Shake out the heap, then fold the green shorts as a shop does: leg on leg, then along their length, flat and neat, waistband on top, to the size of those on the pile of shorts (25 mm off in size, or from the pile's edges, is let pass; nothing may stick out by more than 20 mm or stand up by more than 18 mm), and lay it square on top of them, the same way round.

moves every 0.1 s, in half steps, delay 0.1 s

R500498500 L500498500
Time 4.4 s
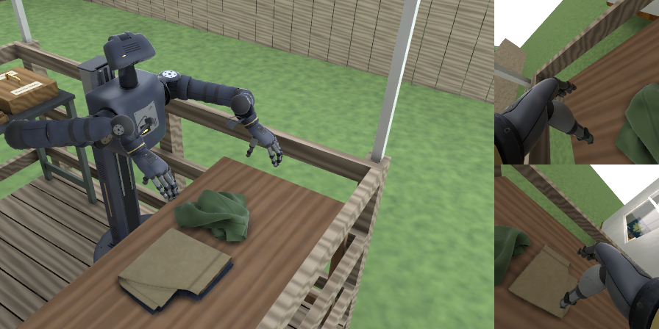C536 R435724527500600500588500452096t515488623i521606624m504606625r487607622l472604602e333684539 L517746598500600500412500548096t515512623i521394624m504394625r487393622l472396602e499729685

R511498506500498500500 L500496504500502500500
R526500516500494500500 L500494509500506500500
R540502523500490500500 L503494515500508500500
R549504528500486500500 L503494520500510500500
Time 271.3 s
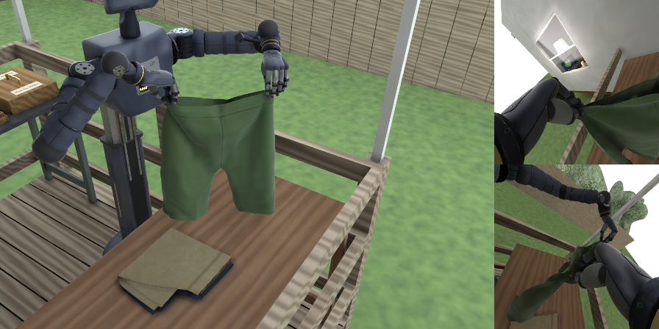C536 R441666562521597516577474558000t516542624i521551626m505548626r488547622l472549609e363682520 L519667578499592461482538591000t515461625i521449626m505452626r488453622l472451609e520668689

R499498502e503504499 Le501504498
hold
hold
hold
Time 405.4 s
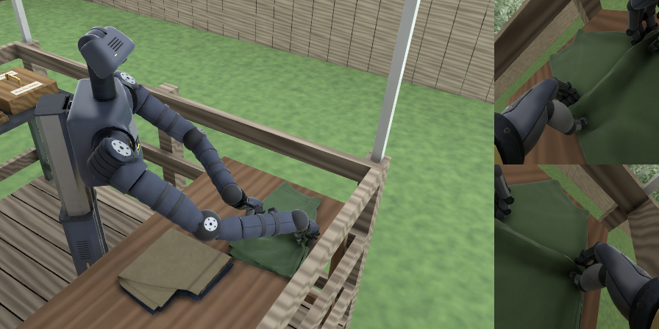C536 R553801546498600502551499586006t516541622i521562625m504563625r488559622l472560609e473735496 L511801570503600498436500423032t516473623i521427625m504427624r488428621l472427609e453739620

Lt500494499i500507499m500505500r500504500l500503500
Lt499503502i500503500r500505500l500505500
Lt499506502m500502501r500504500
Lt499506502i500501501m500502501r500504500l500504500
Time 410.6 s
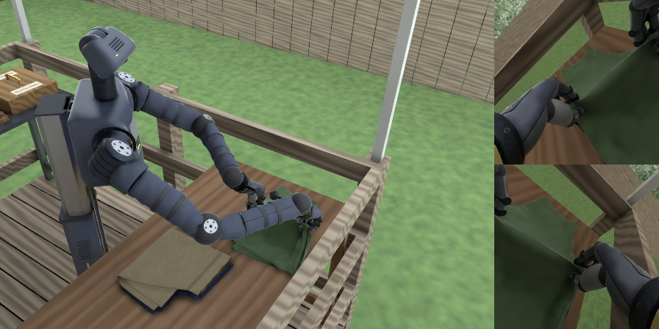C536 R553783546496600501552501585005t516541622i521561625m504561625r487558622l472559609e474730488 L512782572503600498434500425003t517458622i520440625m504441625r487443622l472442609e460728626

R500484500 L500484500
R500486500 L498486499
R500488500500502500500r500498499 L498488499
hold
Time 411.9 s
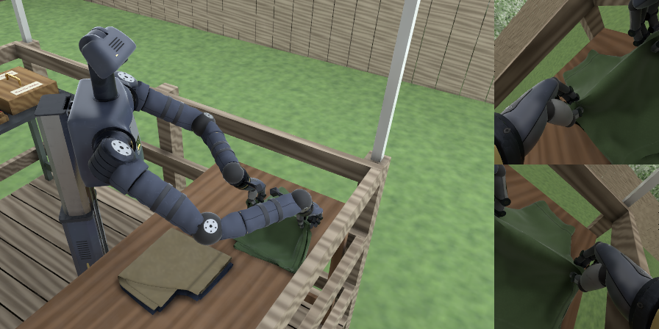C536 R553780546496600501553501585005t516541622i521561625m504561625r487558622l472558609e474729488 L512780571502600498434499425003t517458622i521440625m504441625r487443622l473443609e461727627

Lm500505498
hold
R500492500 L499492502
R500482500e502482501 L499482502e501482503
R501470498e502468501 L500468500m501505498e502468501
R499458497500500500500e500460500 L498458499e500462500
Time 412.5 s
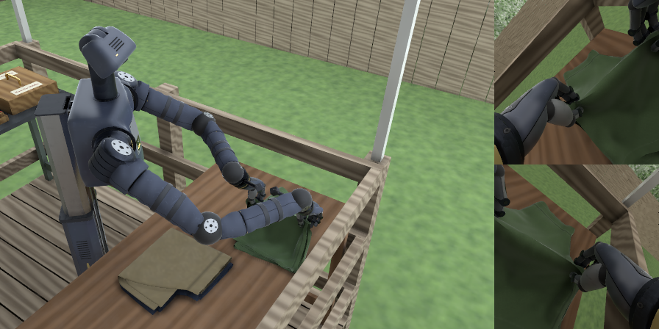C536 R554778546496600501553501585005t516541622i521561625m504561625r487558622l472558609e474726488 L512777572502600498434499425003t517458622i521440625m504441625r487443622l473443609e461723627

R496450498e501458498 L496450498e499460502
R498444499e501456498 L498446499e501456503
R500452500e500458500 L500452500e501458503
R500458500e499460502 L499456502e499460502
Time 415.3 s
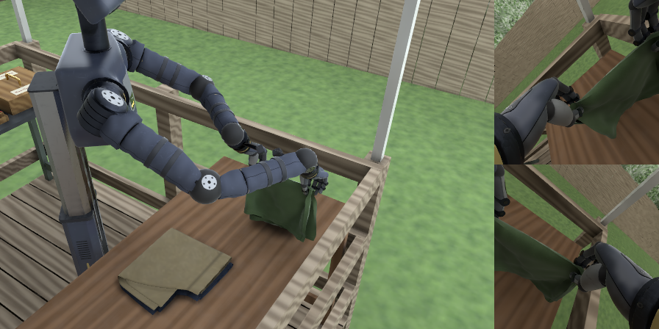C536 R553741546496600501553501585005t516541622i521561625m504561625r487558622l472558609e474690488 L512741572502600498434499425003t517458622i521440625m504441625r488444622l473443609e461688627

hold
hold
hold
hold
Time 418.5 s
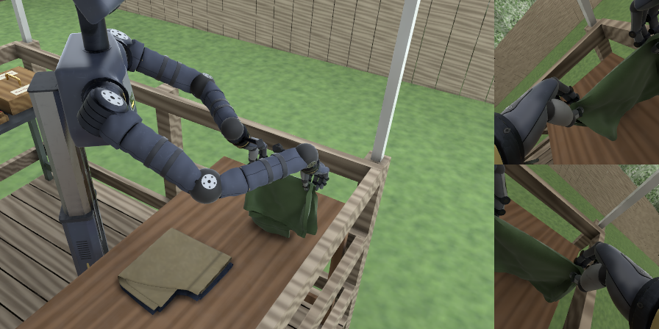C536 R553735546497600501552501585005t516541622i521561625m504561625r487558622l472558609e475689486 L512735571503600497434500425003t517458622i521440625m504441625r488444622l473443609e462686628

R500478500 L499478502
R500478500503502499500 L499480502503504499500
R497480501504506497500 L497482505504508497500
R493482501502508496500 L497482510502510496500
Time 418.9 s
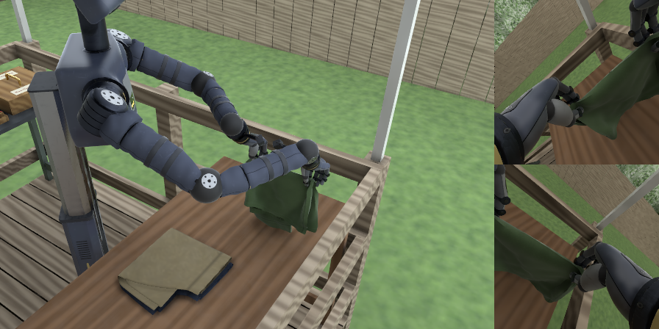C536 R553732546497600503553499585005t516541622i521561625m504561625r487558622l472558609e475688485 L512731572504600499432501427003t517458622i521440625m504441625r488444622l473443609e463684629

R492480503501508498500 L498482517501510498500
R491480504503510499500 L498482521503510499500
R488482505504510497500 L500482525504510497500t500484494e501486532
R486484506504510497500 L501484528502512496500e501484537
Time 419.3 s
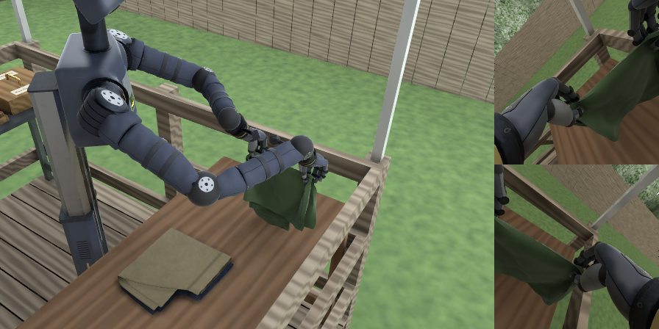C536 R551728547499600505559497581005t516541622i521561625m504561625r487558622l472558609e473689482 L512728577505600500426504432003t517458622i521440625m504441625r488444622l473443609e463682635

R486484506504512497500 L501484528502512496500
R485482508504512497500 L501484528504512497500t500484493i499513496m500506498r500502500l500501500
R485484508504512497500 L501486528503512499500
R485486508504512497500 L500486525501512498500
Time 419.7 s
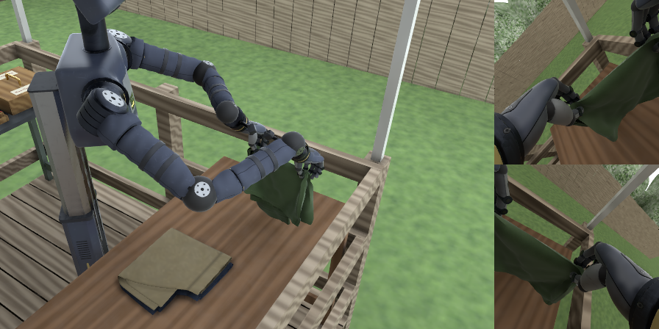C536 R548725549502600507566493575005t516541622i521561625m504561625r487558622l472558609e471690478 L513725583507600501420507440003t517458623i520440626m504441625r488444622l473444609e462680643

R485486508504512497500 L501486523502512496500r500502499
R486486506501512498500 L501486523503514495500t500483493l500501500
R486488506501512498500 L501486523502514496500m500506497r500502499
R485488508502512496500 L501488523502512496500i500514495
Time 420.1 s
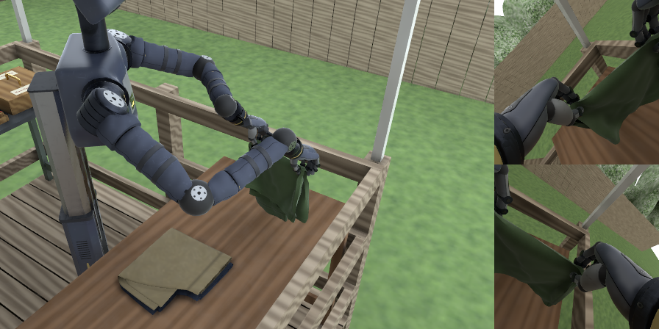C536 R546723550504600509572491568005t516541622i521561625m504561625r487558622l472558609e469691476 L514723588510599501415510448002t517458623i520440626m504442625r487445622l473445609e460678651

R485490508504512497500 L501490523502512496500
R485490508504512497500 L501490523502514496500r500502500
R484490510502512496500 L501490523502514496500
R484492510502512496500 L503492524502514496500
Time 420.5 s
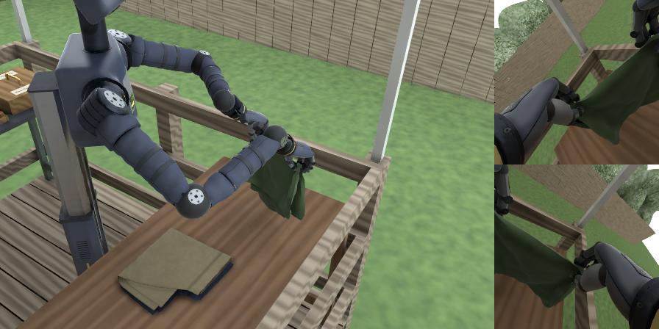C536 R543721552508599510578487561005t515541622i521561625m504561625r487558622l472558609e467693475 L514722593513599502410513457002t518458623i521440626m504442625r487445622l473445609e458676658

R484494510504512497500 L504492522502512496500e489486530
R484492510502512496500e493506496 L502492522503512495500e489484530
R484492510502512496500e494506499 L502492522503514495500
R484494510502512496500e493510501 L502494522502514496500m501506498
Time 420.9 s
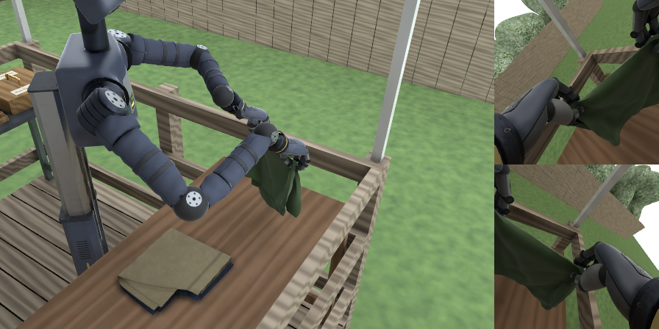C536 R539720555511599511583484553005t515541622i521561625m504561625r487558622l472558609e465695475 L515721598517599502407516467002t518458623i521440626m504442625r487446622l473445609e455673665

R484494510502512496500 L503494520502512496500
R484494510502512496500 L501494519500512496500
R484496510502512496500 L501494519500512496500
R484498510502510496500 L504496518502510496500m500506497
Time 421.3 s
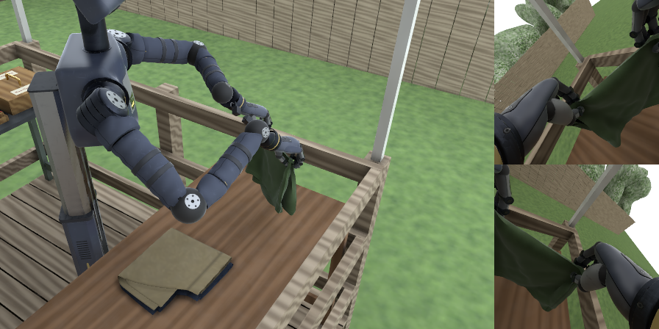C536 R536720557515598512587481545005t515541622i521561625m504561625r487558622l472558609e463698476 L516720602520598501405519476002t518458623i521440626m504442625r487446622l473445609e451672671

R486496510502510496500 L504496518501510498500
R486496509501510498500 L502496517499512497500
R486498509501510498500 L503496515500512496500
R486496509500510496500 L502498514500510496500
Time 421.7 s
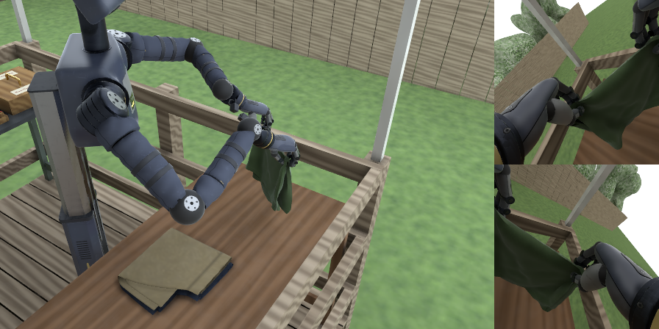C536 R533720559518598512590479538005t515541622i521561625m504561625r487558622l472558609e462700478 L518720606522598500404522484002t518458623i521440626m504442625r487446622l473445609e448671675

R486496509500508496500 L502498514499508497500
R486496509501508498500 L502496514501508498500
R487498507501508498500 L502496513502508496500
R489496508502508496500 L503496511500508496500
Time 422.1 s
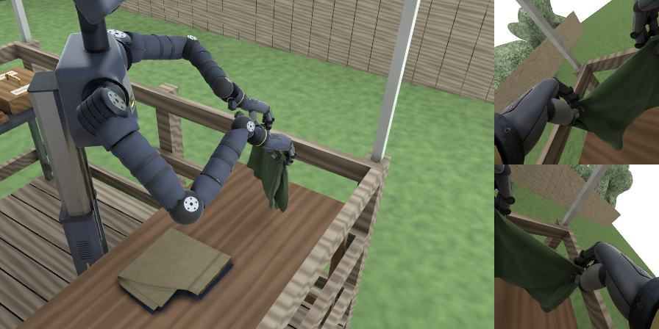C536 R531720561521597511592477532005t515541622i521561625m504561625r487558622l472558609e461703480 L518720609524597499403524490002t518458623i521440626m504442625r487446622l473445609e445670679

R490496506501508498500 L502498510499508497500
R490496506501506498500 L502496510501508498500
R490498506499506497500 L502496510501506498500
R490498506501506498500 L501496507499506497500
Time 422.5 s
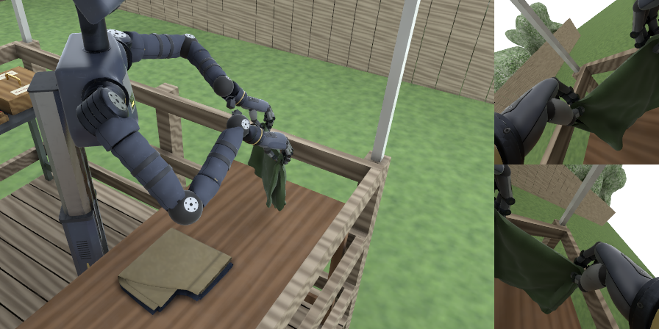C536 R529720563523597510593475527005t515541622i521561625m504561625r487558622l472558609e460705482 L519720611525597498403525496002t519458623i521440626m504442625r487446622l473445609e442669681

R493498505501506498500 L501498507499506497500
R494496503 L502496505
L500496504500502500500
hold
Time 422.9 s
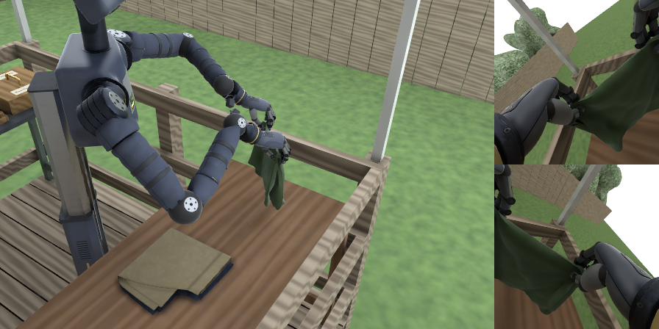C536 R528720564524597510593474525005t515541622i521561625m504561625r487558622l472558609e460706484 L520720613526596496403526499002t519458623i521440626m504442625r487446622l473445609e441669683

hold
hold
hold
hold
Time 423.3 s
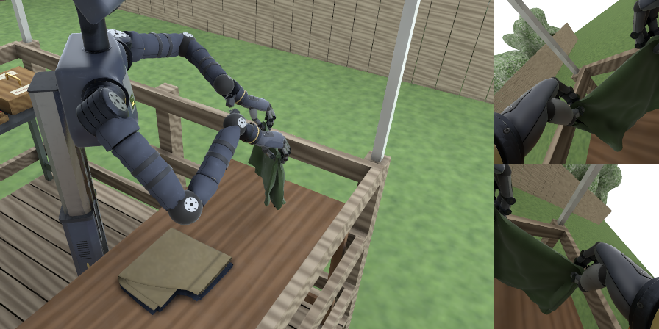C536 R528720564524597510593474525005t515541622i521561625m504561625r487558622l472558609e460706484 L520720613526596496403526499002t519458623i521440626m504442625r487446622l473445609e441669683

R498496499
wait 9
B499500499
B495500493
R496496498 B488500482
B480501469
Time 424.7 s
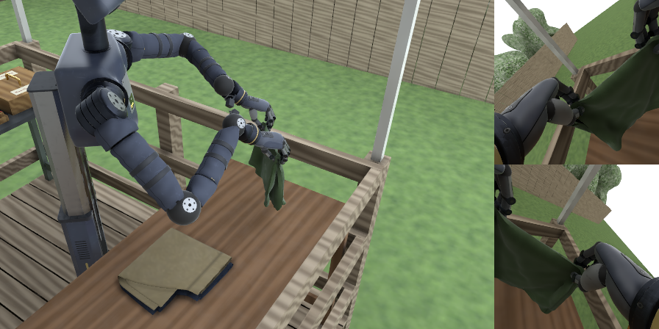C536 R526720561524597509594475523005t515541622i521561625m504561625r487558622l472558609e456706481 L519721609526597496403526501002t519458623i521440626m504442625r487446622l473445609e441669681

R492494494501502498500 L492492494 B472501457
L493492492 B465502448
R494494495 B459502440
R495494497 B455503433
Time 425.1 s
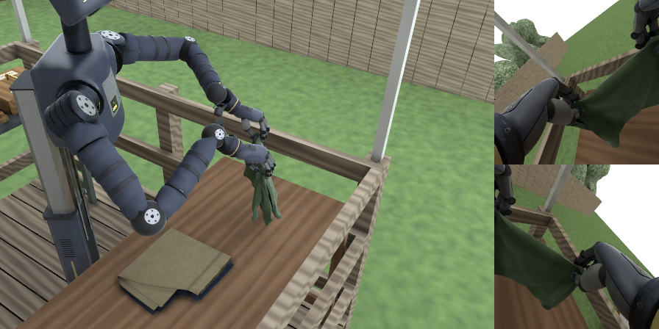C536 R509720536526596506596474507005t514541622i521561625m504561625r487558622l472558609e427706469 L509720585525597492405526516002t519458623i521440626m504442625r487446622l473445609e444669669

L497496501 B451503428
B449504425
B448504424
B448504425
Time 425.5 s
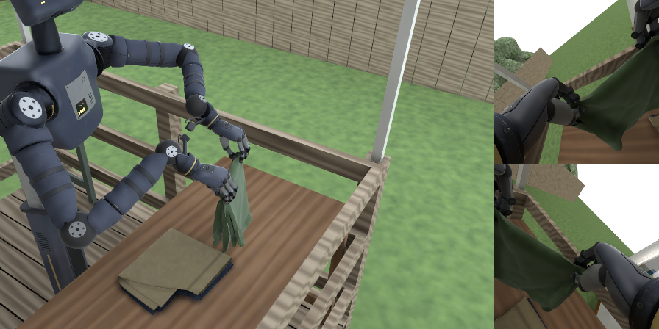C536 R476720506526596500595474485005t514541622i521561625m504561625r487558622l472558609e382706460 L488720554522596486411526537002t519458623i521440626m504442625r487446622l473445609e444669650

Rt503516494 B450503429
B454503433
Rm500495498 B459503439
Ri499487496 L503498504 B464502447
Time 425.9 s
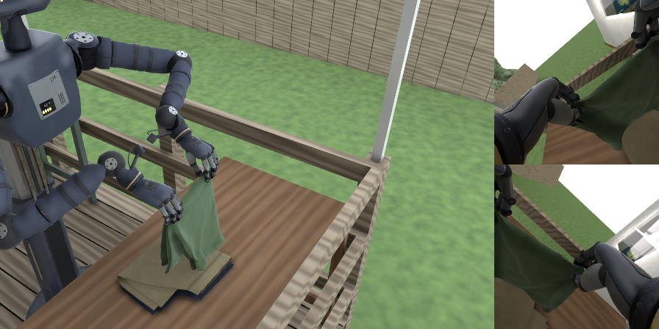C536 R441720486526596494590474466005t514541622i521561625m504561625r487558622l472558609e340706460 L463720530519596482421526555002t519458623i521440626m504442625r487446622l473445609e440669633

Rt503517493m500494498 B470502459
R504498502r500497500l501499500 B478501469
B486501480
R508500502 L507500504 B494501491
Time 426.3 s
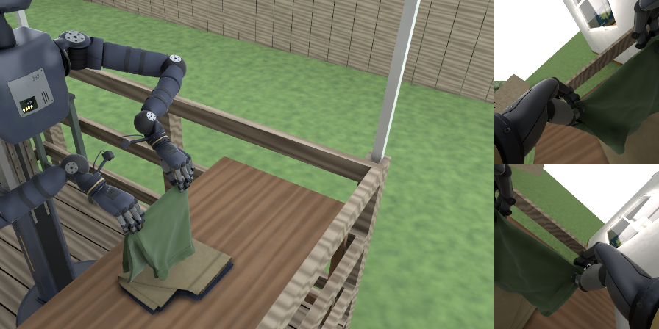C536 R423719480526596492586473457005t513541623i521560626m504561625r487557623l473557609e320706464 L449720522518596480427526563002t519458623i521440626m504443625r487446622l473445609e437669626

Rt504518493
L506500501
hold
Ri499487495
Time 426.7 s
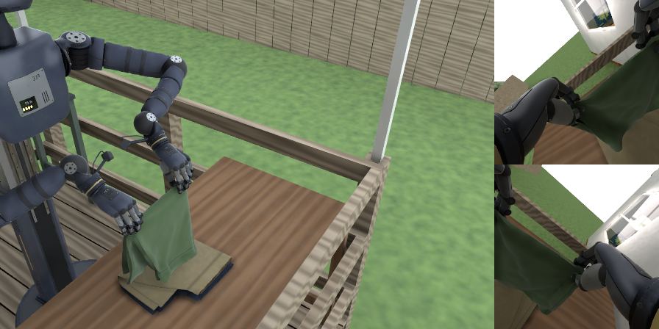C536 R424720480525597492586474456005t513541623i521560626m504561625r487557623l473557609e320706464 L450720522517597480427526563002t519458623i521440626m504443625r487446622l473445609e437669627

R495494502m501493497r501497499l500499500
hold
hold
hold
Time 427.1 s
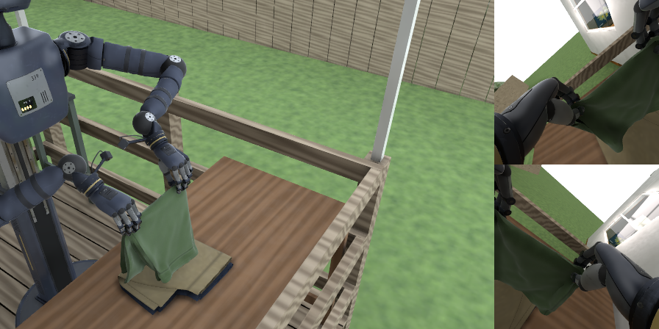C536 R423720480525596492586474456005t513541623i521560625m504561625r487557623l473556609e320706464 L449720522517596480427526563002t519458623i521440626m504443625r487446622l473445609e437669626

B500500500
hold
hold
hold
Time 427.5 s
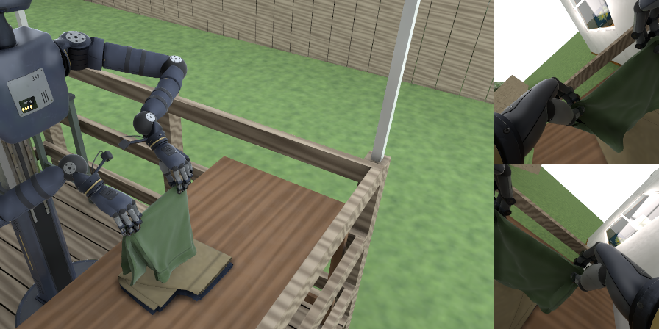C536 R423720480525596492586474456005t514541623i521560625m504561625r487557623l473556609e320706464 L449720521517596480427526563002t519458623i521440626m504443625r487446622l473445609e437669626

hold
R505498498 L505498498
R511498497 L511498497
R513498496 L513498496
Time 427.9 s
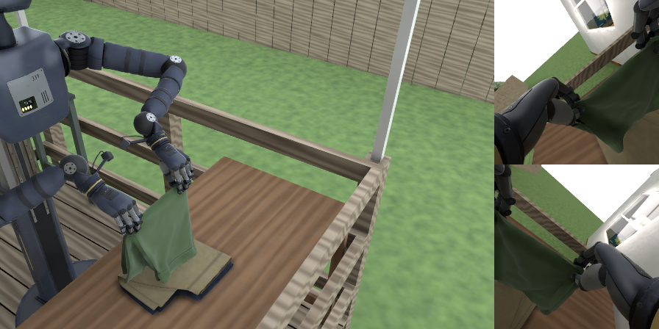C536 R425720479525596492586474456005t514541623i521560625m504561625r487557623l473556609e320706465 L450720521517596480427526563002t519458623i521440626m504443625r487446622l473445609e437669626

R513500496 L513498496
R516500495 L516498495
R517500493 L519498494
R519498494 L521500495
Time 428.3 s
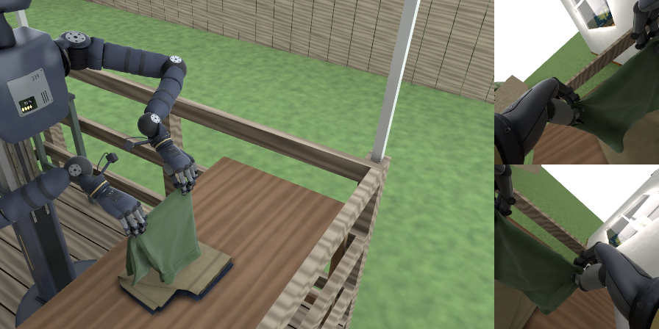C536 R428721478525597492586474456005t514541623i521560625m504561625r487557623l473556609e323705465 L454721520517596480427526563002t519458623i521440626m504443625r487446622l473445609e437669625

R522498493498500499500 L523500494498500499500
R524498492 L524500492
R524500492499500497500 L524500492
R525500491 L527498492
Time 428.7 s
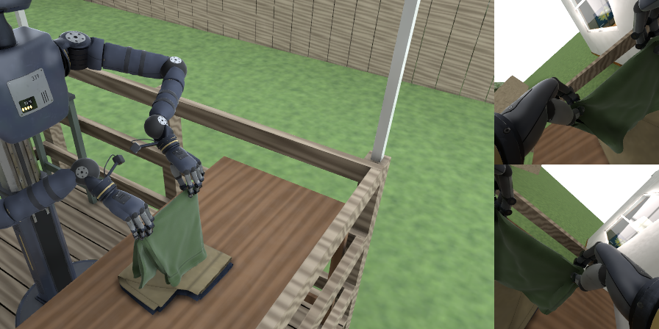C536 R434721477526596491586473457005t514541623i521560625m504561625r487557623l473556609e327705466 L460722518517596480427527563002t519458623i521440626m504443625r487446622l473445609e437669624

R528500490 L528498490499500497500
R528500490 L528500490e503494490
R529500492 L530500491
R530500491 L531500492
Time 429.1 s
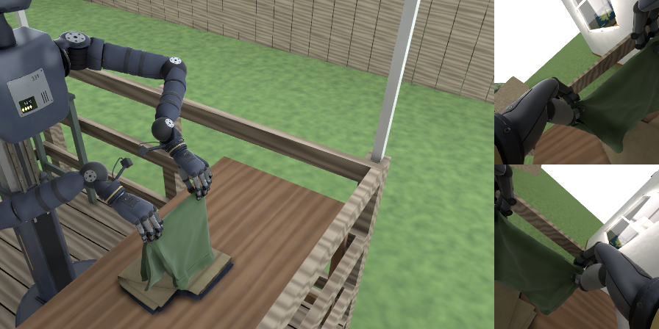C536 R440722474526596491586473457005t514541623i521560625m504561625r487557623l473556609e331704468 L466722516518596479427527563002t519458623i521440626m504443625r487446622l473445609e438668621

R530500491 L531500492498500499500
R530500491499500497500 L532498490
R531500489 L532500490
R531500489 L532500490
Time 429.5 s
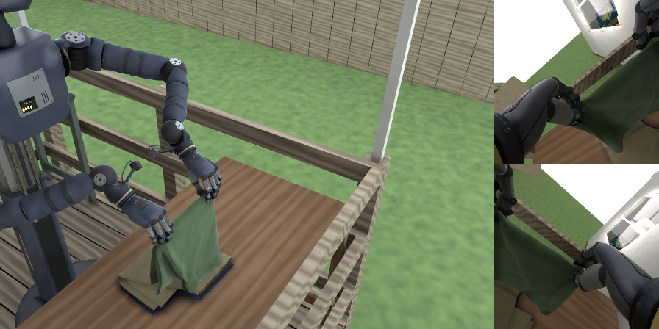C536 R447723472527596491586472457005t514541623i521560625m504561625r487557623l473556609e336702470 L473723513518596479427528563002t519458623i521440626m504443625r487446622l473445609e438668619

R531500489498500499500 L531500489499500497500
R532500490e524486506 L532500490
R532500490e521486507 L531500492
R530500491499502497500e522488509 L530500491
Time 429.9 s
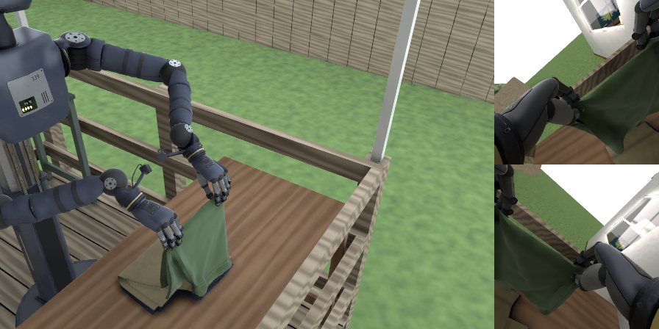C536 R454723470527596490586472457005t514541623i521560625m504561625r487557623l473556609e342699471 L481724511519596479427529563002t519458623i521440626m504443625r487446622l473445609e438668615

R527500492 L530500491498500499500
R528500490 L530498491
R527498492 L527498492
R527500492 L527498492
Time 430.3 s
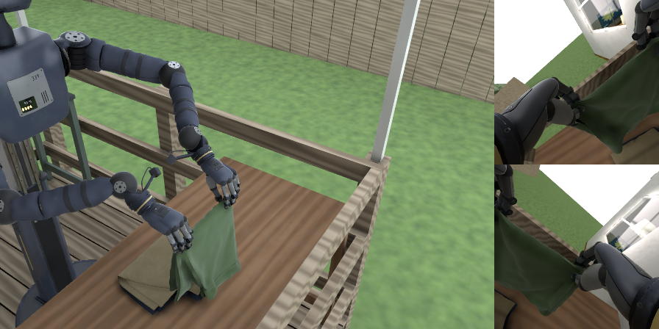C536 R461724468528596490585471457005t514541623i521560625m504561625r487557623l473556609e347697473 L487724509520596478428529562002t519458623i521440626m504443625r487446622l473445609e438668611

R524498492499500497500 L526500493499500497500
R522500493 L524498492e499492484
R522498493 L522498493
R520498492498500499500 L520496492
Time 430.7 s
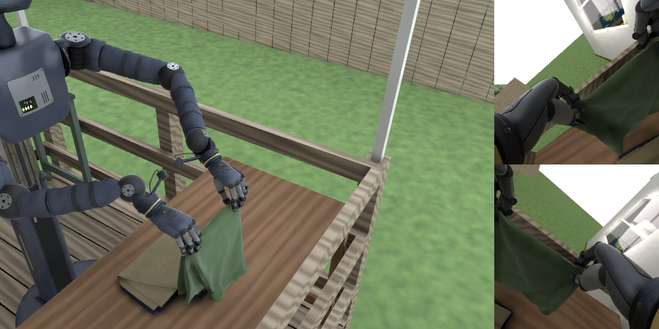C536 R466725466528595490585470457005t514541623i521560625m504561625r487557623l473556609e351694476 L493725507521595478428530562002t519458623i521440626m504443625r487446622l473445609e438667607

R517498493 L519500494
R516498495 L518498496
R516498495 L515498497498500499500
R513500498 L513498498
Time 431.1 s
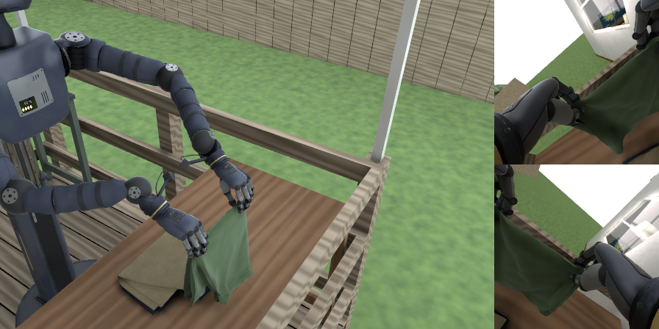C536 R471725464529595489585470457005t514541623i521560625m504561625r487557623l473556609e355692478 L497725506521595477428530562002t519458623i521440626m504443625r487446622l473445609e437667603

R510498498 L511498497
hold
R501496498
hold
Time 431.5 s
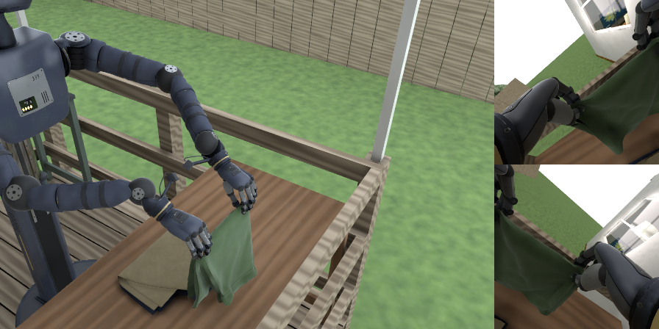C536 R472726464529595489585470457005t514541623i521560625m504561625r487557623l473556609e357690479 L498726505521595477428531562002t519458623i521440626m504443625r487446622l473445609e437667602

hold
hold
hold
hold
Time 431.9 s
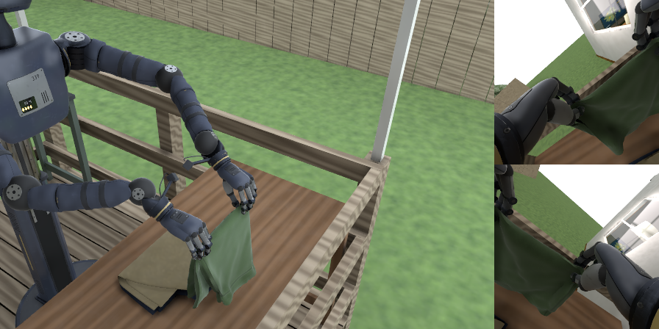C536 R472726464529595489585469457005t514541623i521560625m504561625r487557623l473556609e357690479 L498726505521595477428531562002t519458623i521440626m504443625r487446622l473445609e437667602

hold
hold
hold
hold
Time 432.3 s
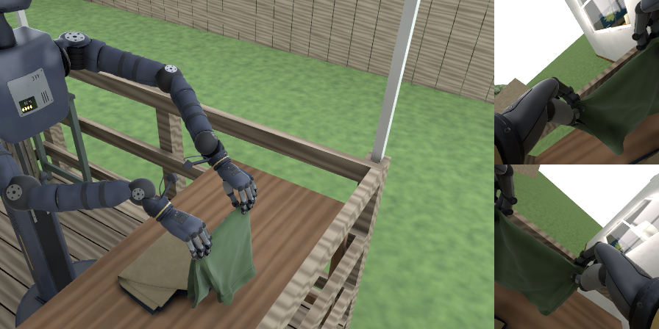C536 R472726464529595489585470457005t514541623i521560625m504561625r487557623l473556609e357690479 L498726505521595477428531562002t519458623i521440626m504443625r487446622l473445609e437667602

hold
hold
hold
R497502501 L497502501
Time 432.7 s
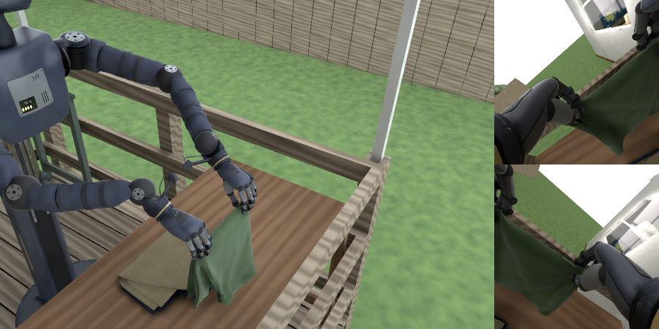C536 R472726464529595489585470457005t514541623i521560625m504561625r487557623l473556609e357690479 L498726505521595477428531562002t519458623i521440626m504443625r487446622l473445609e437667602

R495508502499500497500 L496510503
R494514503 L496514503498500499500
R494514503 L495514504499500497500
R494516503499500497500 L493516505499500497500
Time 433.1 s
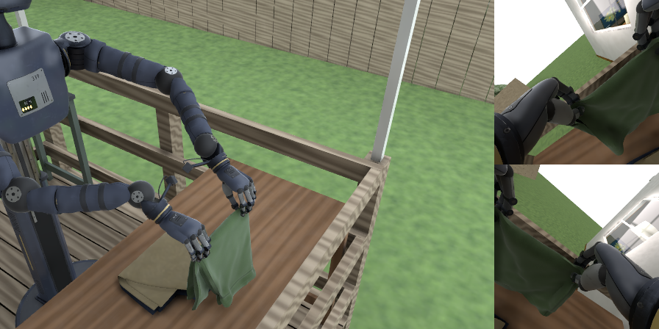C536 R471729465530595489585468457005t514541623i521560625m504561625r487557623l473556609e355693479 L498729506522595477428531562002t519458623i521440626m504443625r487446622l473445609e436670602

R493518505 L493518505
R491520504499500497500 L491520504498500499500
R488520505 L491518504497500496500
R487522507499500497500 L489520508
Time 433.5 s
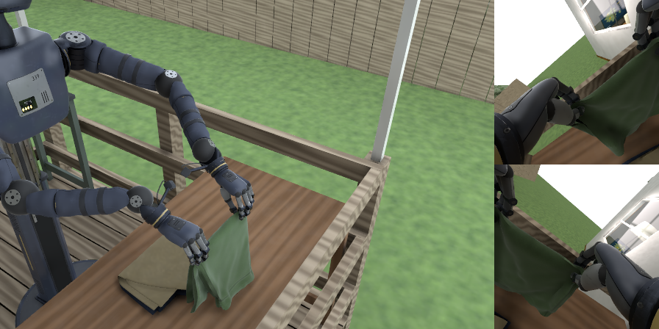C536 R470734466531594489584467457005t514541623i521560625m504561625r487557623l473556609e353696480 L496734506523594476429533562002t519458623i521440626m504443625r487446622l473445609e435674604

R487520507497500496500 L489520508
R486522509 L486524509496500498500
R486522509499500497500 L486524510
R481524510499500497500 L482524513497500496500
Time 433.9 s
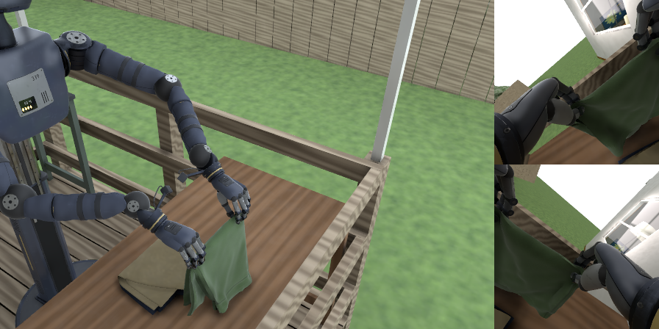C536 R467739467533593487583465458005t514541623i521560625m504561625r487557623l473556609e350700481 L494740508524594474429535561002t519458623i521440626m504443625r487446622l473445609e434679606

R480524512497500496500 L480522512
R477526513497500496500e477522501 L477524513497500496500e493522519
R476526515499500497500e475520500 L476524515e492522520
R474524516499500497500 L475526518498500499500
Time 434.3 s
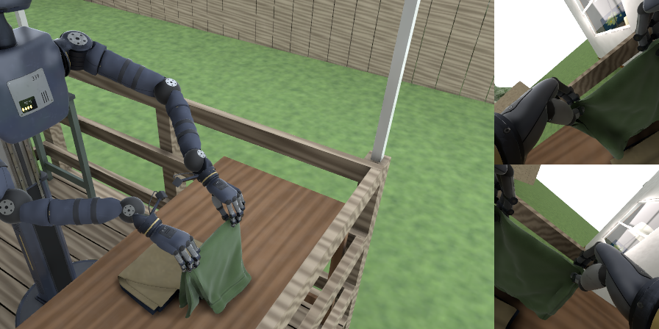C536 R463745470535593486583462458005t514541623i521560625m504560625r487557623l473556609e344705481 L489745511526593473430538561002t519458623i521440626m504443625r487446622l473445609e432684611

R473524517497500496500 L475524518497500496500
R473524517497500496500 L473524517497500496500
R473524517497500496500 L472524519497500496500
R470522518498500495500 L472522519497500496500
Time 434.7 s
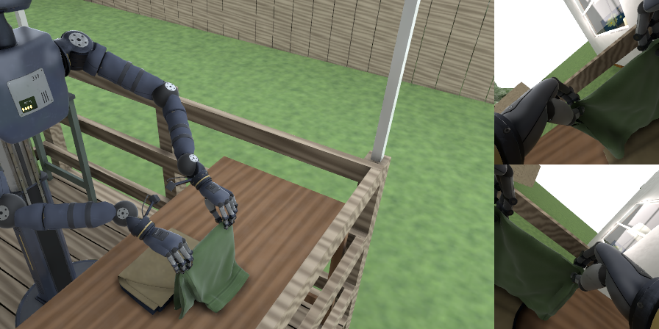C536 R457751474538591485582459459005t514541623i521560625m504560625r487557623l473556609e338711483 L483751515529591471431540560002t519458623i521440626m504442625r487446622l473445609e429691616

R470522518 L469522520496500498500
R469520520497500496500 L469520520496500495500
R468520522498500495500 L468518522
R466520523498500495500 L467518521497500496500e482520527
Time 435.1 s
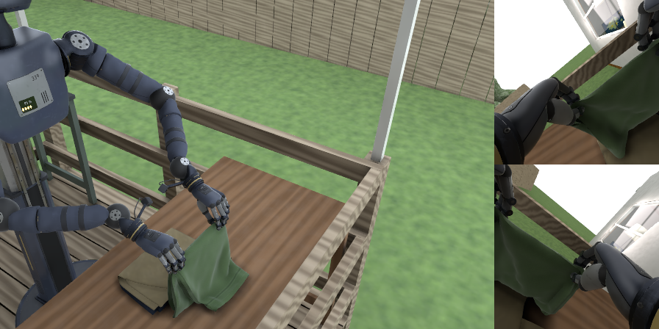C536 R450756478541590484580456460005t514541623i521560625m504560625r487557623l473556609e331716485 L477756519531590469432543559002t519458623i521440626m504442625r487446622l473445609e424697622

R467518521497500496500 L467518521496500495500e482520527
R467518521497500496500 L466520523496500495500
R467520521498500495500e465518511 L467520521
R467520521498500495500 L467518521497500496500
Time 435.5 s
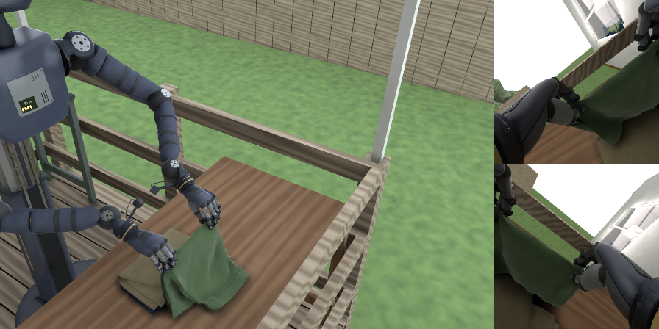C536 R443761483544588482579453460005t514541623i521560625m504561625r487557623l473556609e323721488 L470761524533588467433547558002t519458623i521440626m504442625r487446622l473445609e420701628

R467520521497500496500 L468520522496500495500
R469518520497502496500 L468520522496500495500
R469518520497502494500 L469518520497500496500
R469518520497500494500 L470518518497500496500
